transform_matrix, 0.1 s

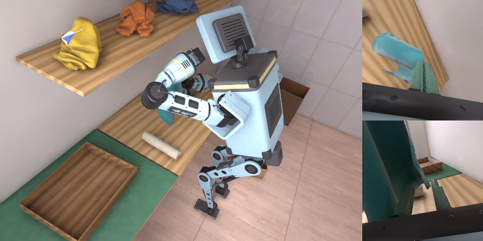R 473 60 163, 13 99 1, 99 -13 1, 33. L 418 112 383, 60 -14 -79, 56 -63 53, 2. Base. Camera -139 1115 1149, 31 -65 -69, -85 -51 10
right matrix: -0.007 0.992 0.127 0.473 -0.007 -0.128 0.992 0.060 1.000 0.006 0.008 0.163; gripper: 0.033
left matrix: 0.574 0.560 0.597 0.418 0.761 -0.634 -0.136 0.112 0.302 0.533 -0.790 0.383; gripper: 0.002
base: 0.000 0.000 0.000

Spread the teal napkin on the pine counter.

right matrix: -0.007 0.991 0.135 0.473 -0.006 -0.135 0.991 0.065 1.000 0.006 0.007 0.163
left gripper: 0.005
